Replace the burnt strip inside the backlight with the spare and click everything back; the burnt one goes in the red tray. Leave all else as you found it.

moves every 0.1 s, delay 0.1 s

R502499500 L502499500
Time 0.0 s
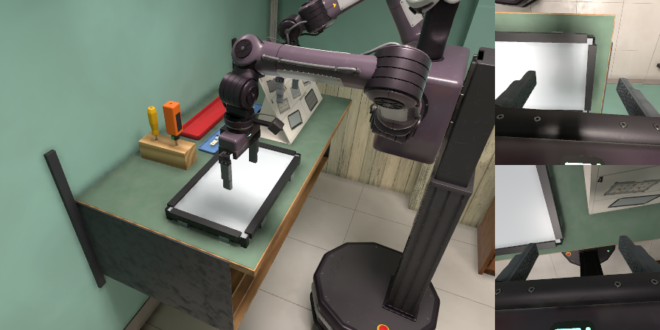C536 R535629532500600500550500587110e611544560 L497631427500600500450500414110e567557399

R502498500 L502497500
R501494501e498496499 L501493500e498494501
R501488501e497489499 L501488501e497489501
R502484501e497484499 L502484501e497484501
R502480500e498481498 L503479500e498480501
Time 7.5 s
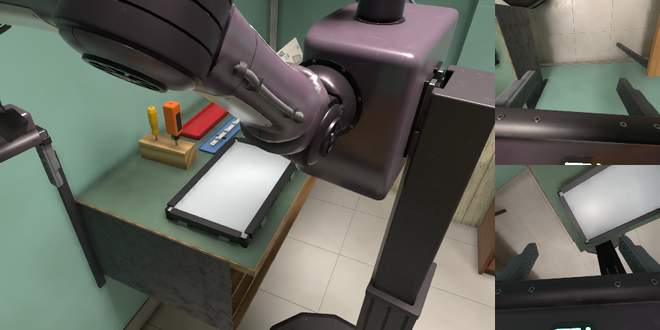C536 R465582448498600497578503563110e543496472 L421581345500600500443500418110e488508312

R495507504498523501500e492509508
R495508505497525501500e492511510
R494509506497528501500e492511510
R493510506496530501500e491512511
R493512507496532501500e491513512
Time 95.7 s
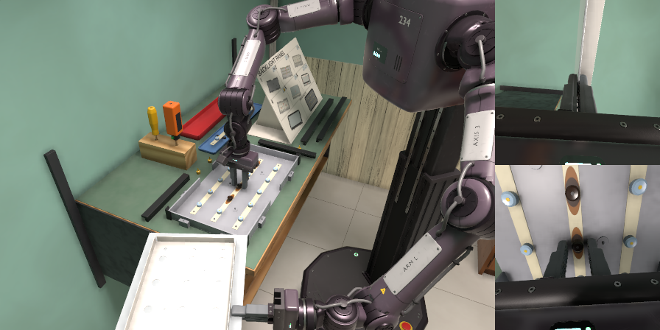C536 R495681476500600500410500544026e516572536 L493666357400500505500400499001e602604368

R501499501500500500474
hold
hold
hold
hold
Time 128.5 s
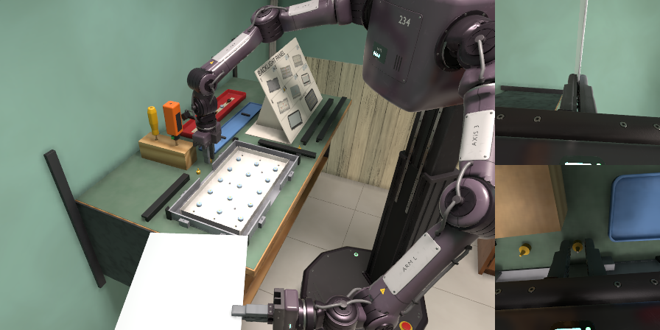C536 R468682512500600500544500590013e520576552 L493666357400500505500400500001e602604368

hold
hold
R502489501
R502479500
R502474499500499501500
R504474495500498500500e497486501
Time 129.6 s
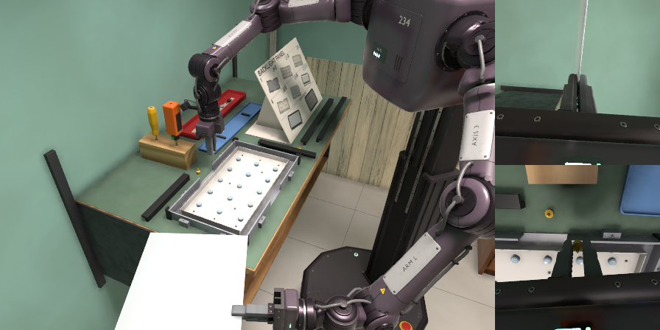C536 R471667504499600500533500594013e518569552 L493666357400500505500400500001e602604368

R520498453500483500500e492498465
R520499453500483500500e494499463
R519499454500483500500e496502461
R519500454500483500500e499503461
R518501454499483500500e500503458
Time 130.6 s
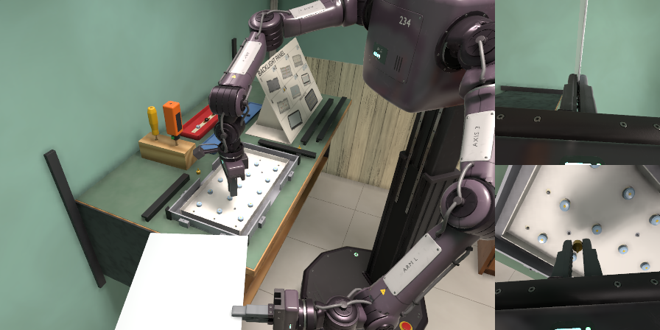C536 R491670452500600500471500596013e517572516 L493666357400500505500400500001e602604368

R502516499
R501510501500500500500
hold
hold
hold
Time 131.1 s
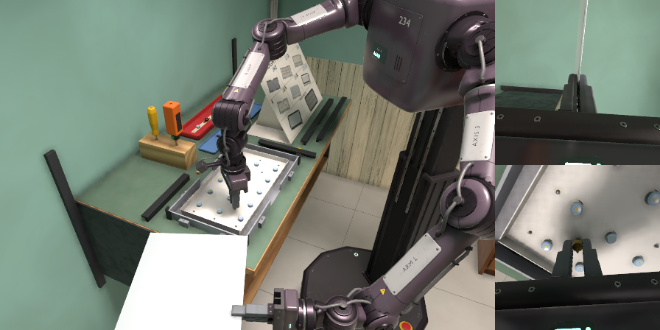C536 R492677450500600500468500595013e519576511 L493666357400500505500400500001e602604368

R501503503
R501507503
R502508502
R502507502
hold
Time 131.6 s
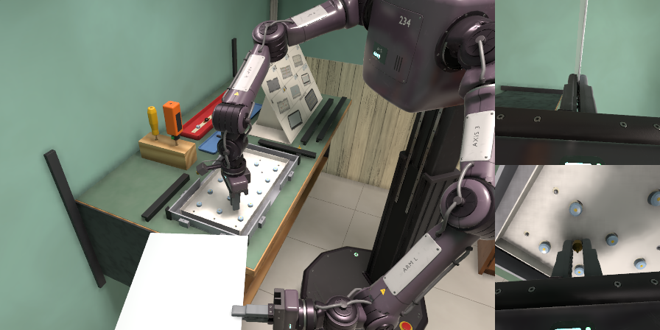C536 R492679450500600500468500595013e519577511 L493666357400500505500400500001e602604368

R502502502
hold
hold
R502500502
R502499502
hold
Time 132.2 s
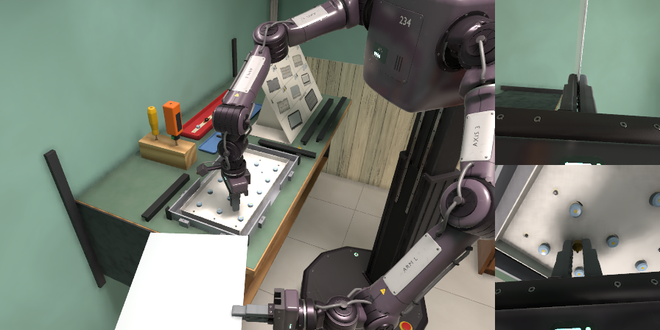C536 R492680450499600500468500595013e520577511 L493666357400500505500400500001e602604368

hold
hold
hold
R502500502500500499514
R502500502500500499513
hold
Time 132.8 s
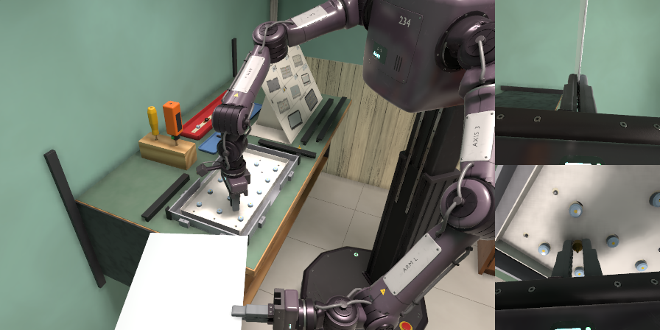C536 R492680450500600500468500595013e520577511 L493666357400500505500400500001e602604368

hold
hold
hold
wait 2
R501488501
R501477502e496487503
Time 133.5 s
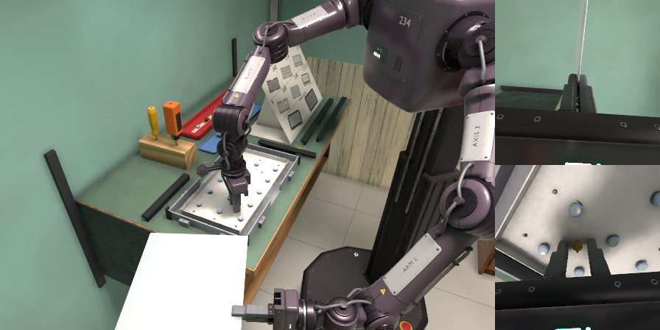C536 R492680450500600500468500595026e520578511 L493666357400500505500400500001e602604368

R499472504500501500500e495483505
R498471506500502500500
R493475513500505500500
R488481519500509500500
R484488527500513500500
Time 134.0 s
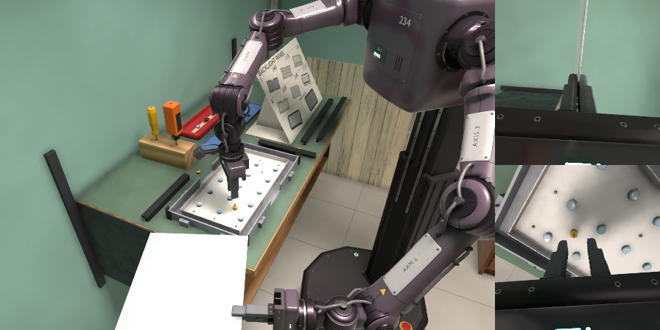C536 R490667452500600500472500596026e516570516 L493666357400500505500400500001e602604368

R480492532500515500500
R478496536500516500500
R477498537500517500500
R477499537500518500500e499499514
R477499536500518500500e501498514
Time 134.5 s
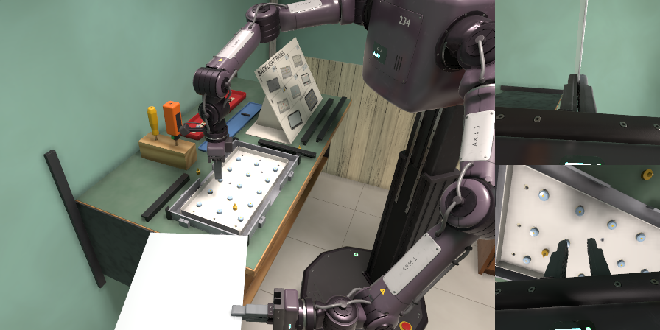C536 R478663470500600500500500600026e515569529 L493666357400500505500400500001e602604368

R477499536500517500500e500500510
R477501537500517500500
R477502536500516500500
R480504533500515500500
R486506524500511501500
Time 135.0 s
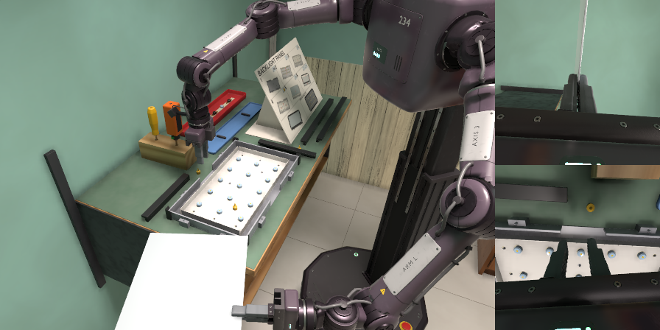C536 R464664489500600500533500594026e515569537 L493666357400500505500400500001e602604368

R492507514500507501500
R498505507
R501501502
hold
hold
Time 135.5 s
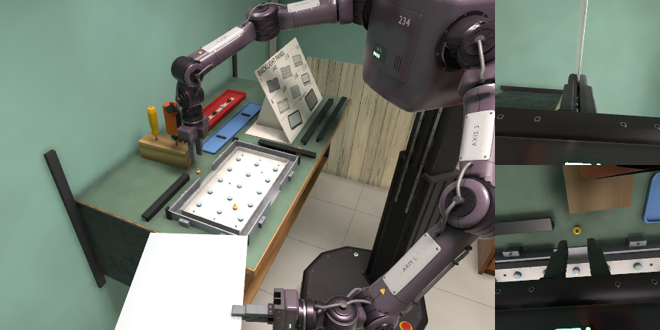C536 R459667496500600500544500590026e516571538 L493666357400500505500400500001e602604368

R502508501
R501517501
R501525501
R502528501
R502524501
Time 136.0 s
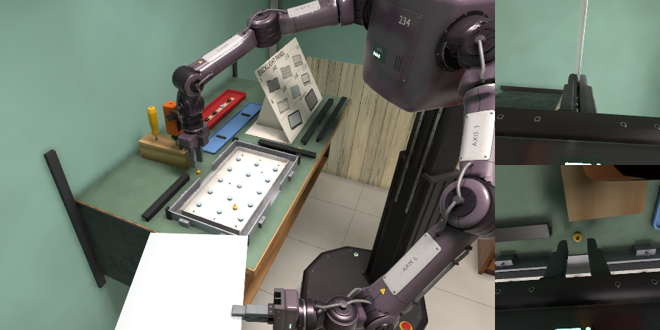C536 R459675496500600500544500590026e516574534 L493666357400500505500400500001e602604368

R502517502
R502508502
R502501501
hold
hold
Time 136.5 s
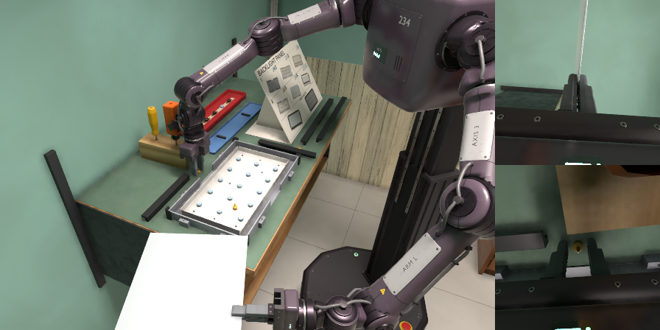C536 R459682496500600500544500590026e517579530 L493666357400500505500400500001e602604368

hold
hold
R503499502
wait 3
R502499501500500500474
hold
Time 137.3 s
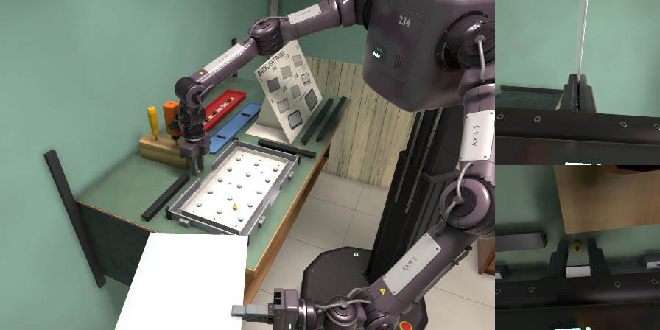C536 R459682496500600500544500590026e517579530 L493666357400500505500400500001e602604368

R503499502
hold
hold
hold
R502499501
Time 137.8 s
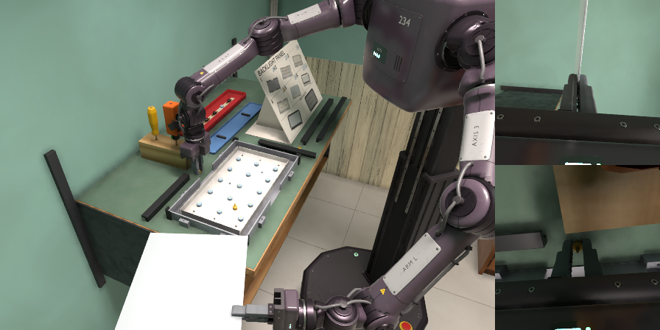C536 R459682496500600500544500590013e517579530 L493666357400500505500400500001e602604368

hold
hold
hold
R502489502
R503479502
